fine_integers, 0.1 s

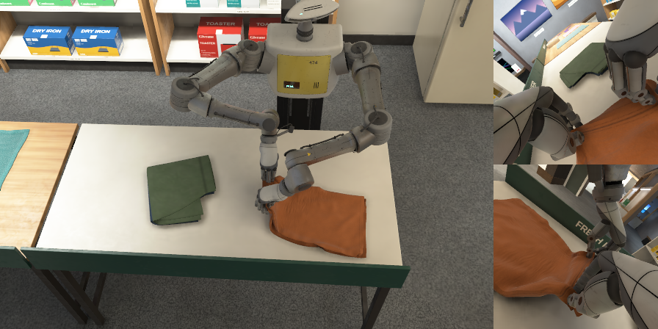R 537 -113 100, 0 -1 -100, 100 -1 0, 1, tips 19 53 132, 18 71 136, 5 69 134, -11 65 131. L 683 -120 98, 0 -3 -100, -6 100 -3, 0, tips 19 -49 131, 24 -66 136, 6 -62 136, -11 -56 132. Base. Camera 1702 -54 1693, -60 -8 -79, -8 100 -4
53658,-11264,10002,22271,22106,-106,147,1904,5258,13219,1751,7101,13553,525,6949,13427,-1138,6456,13122,68277,-11975,9826,-932,31395,-507,0,1855,-4888,13096,2422,-6647,13647,588,-6223,13594,-1098,-5572,13159,0,0,0

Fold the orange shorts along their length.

53412,-9122,11911,22299,22135,-170,0,2379,8832,10864,2122,4171,12410,556,5827,12960,-1134,6449,13120,68532,-9661,11818,-792,31381,-800,0,2248,-8115,11148,2120,-3733,12343,520,-4706,12789,-1101,-5652,13160,-18,2,0
